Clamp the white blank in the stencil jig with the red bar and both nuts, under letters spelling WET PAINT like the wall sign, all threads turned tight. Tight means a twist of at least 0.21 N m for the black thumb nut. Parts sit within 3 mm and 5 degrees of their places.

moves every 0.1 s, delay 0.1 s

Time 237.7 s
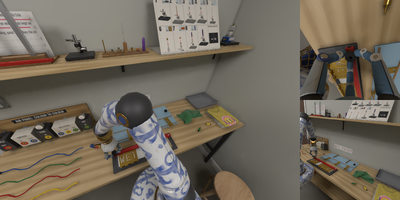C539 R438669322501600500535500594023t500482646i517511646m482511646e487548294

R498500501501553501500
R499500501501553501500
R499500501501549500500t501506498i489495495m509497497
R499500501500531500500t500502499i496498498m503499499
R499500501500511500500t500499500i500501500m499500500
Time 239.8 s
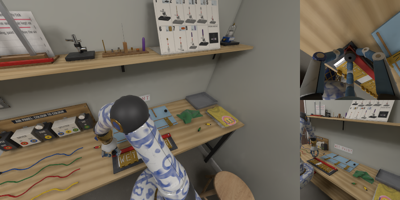C539 R438669322500600500571500570037t500474647i523513647m477513646e486548291

R500500499499447499500
R500500500499447500500
R500500500499448500500
R500500500499448500500
R500500500499448500500
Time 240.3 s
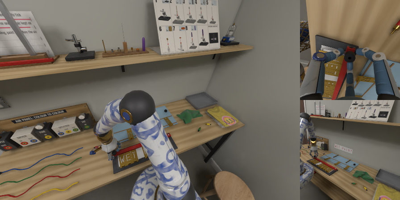C539 R438669322500600500479500598037t500474647i523513647m477513646e490549298

R500500500499448501500
R500500500499448501500
R500500500500448500500
R500500500500448500500
R500500499499447500500e510506516
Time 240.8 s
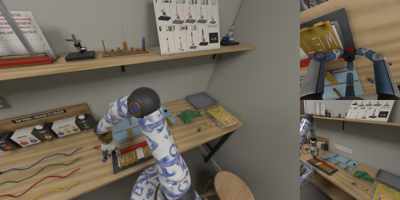C539 R438669322500600500410500544037t500474647i523513647m477513646e494550304

R501500500499447500500
R501500500500448500500
R500500499500448500500
R500500500499448500500
R500500500499448500500
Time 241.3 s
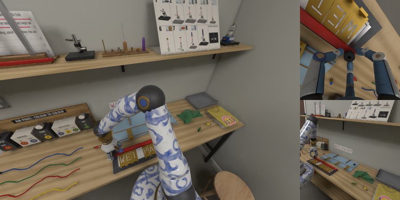C539 R438669322500600501415500448037t500474647i523513647m477513646e499553312

R500500500500448500500
R499500499500447500500e510512518
R500500499499447500500
R500500500499448500500
R500500500499448500500
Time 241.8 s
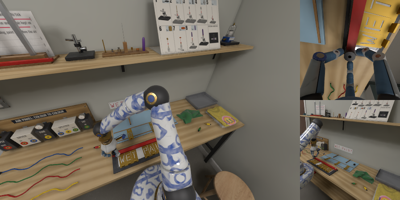C539 R438669322500600500499500400037t500474647i523513647m477513646e505559321

R500500500499448500500
R500500500500448501500t500503500i497498500m502499500
R500500499500448501500t500506500i495497500m504498500
R500500499499451500500
R500500500499470500500t500506500i500499500m504497500
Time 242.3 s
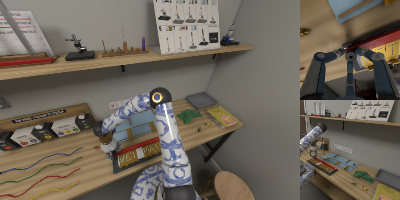C539 R438669322500600501588501453032t500476647i521512647m479512646e509567329

R499501500500490500500t500506500m504497500
Rt500501500m504497500
R500500500500500500500m504498500
Rt500504498i496497498m502499499
Rt500508497i491495497m506497497
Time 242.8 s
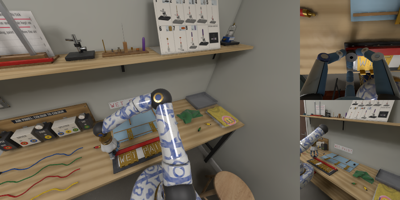C539 R438669322500600500598500479027t500480647i522512647m483510647e510569331

R500500500500504500500t500510496i489494495m508495495
R501500500500522500500i490494496
R501500500501541500500m508495496e495489491
R500499501501550500500i490494496m509495496
R501499501500552500500t500510496i488494495m510494495
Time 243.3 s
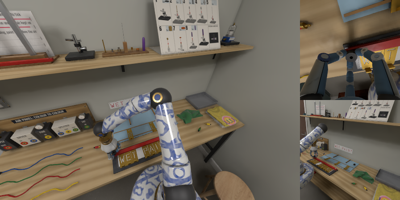C539 R438669322500600500590500457024t500482647i520511647m484509646e509567329

R501499500500552500500t500511495i487493494m511493494
R501499500500552499500
R501499500500552499500
R501499500501552500500
R501499500501552500500
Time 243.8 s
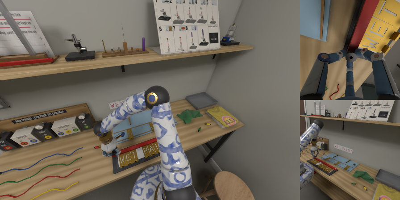C539 R438670323500600500514500401023t500482647i520511647m484508646e504559321

R501499499500552500500
R501499499500551500500
R500499499501551500500e493493487
R500499499501552500500
R500499499500552500500
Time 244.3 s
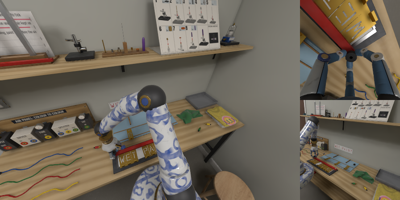C539 R438670323500600500425500433023t500482647i520511646m484508646e499554312

R500499499500551500500
R500499499500551500500
R500499499500552500500
R499499499501552500500
R499499499501551500500
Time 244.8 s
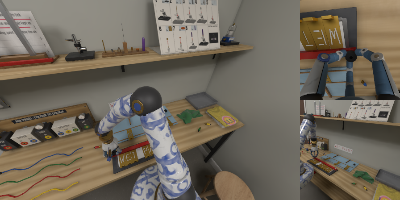C539 R439670323500600500406500535023t500482647i520511646m484508646e495551305

R499499500501551500500
R499499500501552500500
R499499500501552500500
R499499500501551500500
R498499501501551500500
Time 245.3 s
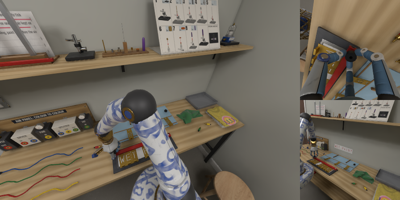C539 R439670322500600500468500595023t500481647i520511646m484508646e490549298

R498499501501552500500
R499498501501552501500
R499498502501551501500t500512495i490493495m513495494
R499499502501551500500e495500492
R499499502501552500500
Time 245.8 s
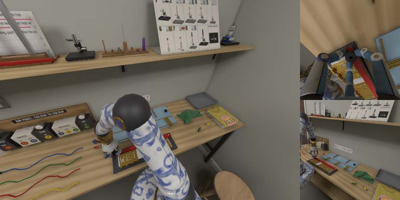C539 R439670322500600500569500573023t500481647i519511646m483508646e486548292

R500498502501548500500t500509497i492494497m510496496
R500498502500530500500t500503499i497498499m503498499
Rt500499500i500501500m499500500
Rt500498500i501501500
Rt500498499i502501499m499501499
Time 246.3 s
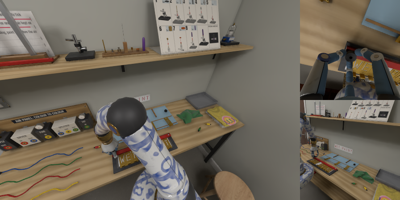C539 R438670322499600500599501515026t500480647i519511647m482509647e484548288

Rt500498499i503501499m499501499
Rt500494499i505503500m497503499
Rt500495500i503502501m496504500
Ri501500500m498503500
hold
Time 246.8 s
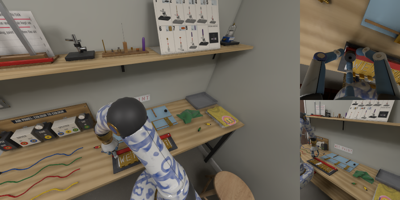C539 R438669322499600500599501515036t500474647i524514646m478511646e484548288

Ri499499500
R501500501
R501500501500497500500
R501500501500478500500
R500500500500458500500
R500500500500449500500
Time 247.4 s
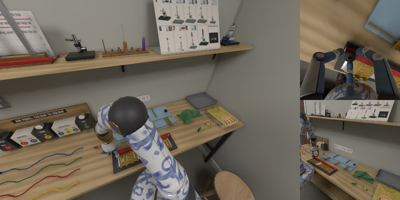C539 R439670322500600500592500538037t500474647i523513647m477513646e485548289

R500500500500448500500
R501500500499448500500
R500500500499448500500
R500500500500448500500
R500500500500447500500
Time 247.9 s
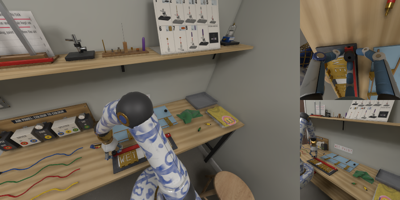C539 R438670322500600500518500598037t500474647i523513647m477513646e488549295

R500500500499447500500
R500500500499448500500
R500500500499448500500e509503515
R500500500499448500500
R500500501499448500500
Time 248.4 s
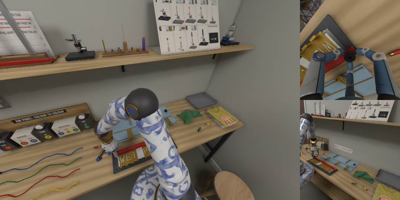C539 R438670322500600500427500568037t500474647i523513647m477513646e492550301

R500500500500448500500
R500500500500448500500
R500500500499448500500
R500500500499447500500
R500500499499447500500
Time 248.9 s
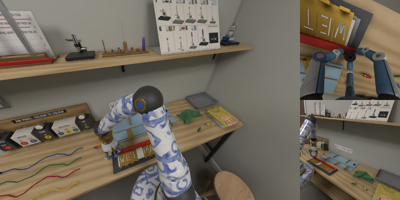C539 R438670322500600500403500475037t500474647i523513647m477513646e497552308

R500499499500448500500e511508517
R500500500500448500500
R501500500499448500500
R500500500499448500500
R500500500499448500500
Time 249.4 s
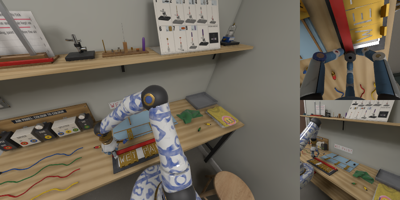C539 R439670322500600500460500408037t500474647i523513647m477513646e502557317

R500500499499447500500
R500500499499447501500
R500500500500448501500
R500500500500448500500
R500500500499448500500t500503500i498499500m502499500
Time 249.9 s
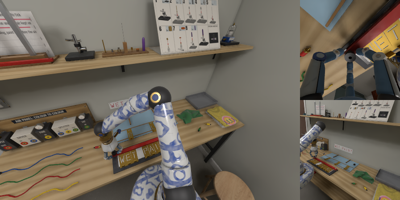C539 R438670322500600500564501423037t500474647i523513647m477513646e507563326

R500500500499448500500t500505500i496498500m504498500
R500500500500451500500t500505500i496498500e507517515
R500500500500470500500t500505500i496498500m504498500
R500500500500490500500t500505500i496498500m504498500
Rt500505500i500499500m504498500
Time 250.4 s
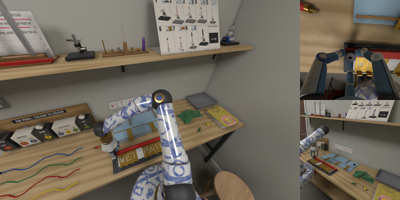C539 R438670322500600500599500489027t500480647i519512647m481511647e511571333

Rt500502499i497497499m503498499
Rt500505497i492494496m507496496
Rt500508495i487492493m511494494
R500500500500504500500t500507497i490494495m508495496
R500500500500522500500
R500500500500542500500i492495496
